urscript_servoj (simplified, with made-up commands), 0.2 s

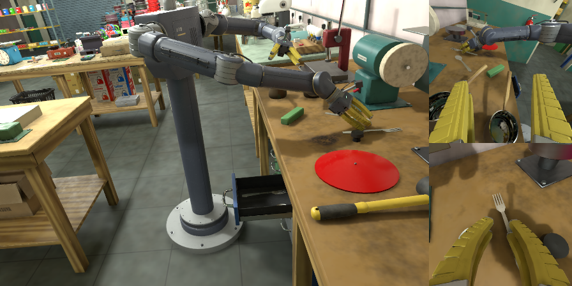R joints 76 3 -97 41 60 -38 -109, 926 -9 362, 75 17 -64, 10 -98 -15, 30. L joints 36 75 -48 127 -68 26 -34, 501 232 531, 44 -85 -30, -79 -52 32, 110. Camera 1074 -1153 885, -54 70 -46, 82 56 -12
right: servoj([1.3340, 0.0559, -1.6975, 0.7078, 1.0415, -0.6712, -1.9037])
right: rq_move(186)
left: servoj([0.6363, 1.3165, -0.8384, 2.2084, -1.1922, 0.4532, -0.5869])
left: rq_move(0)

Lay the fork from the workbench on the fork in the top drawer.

right: servoj([1.3264, 0.0505, -1.6977, 0.6928, 1.0389, -0.6590, -1.9121])
right: rq_move(188)
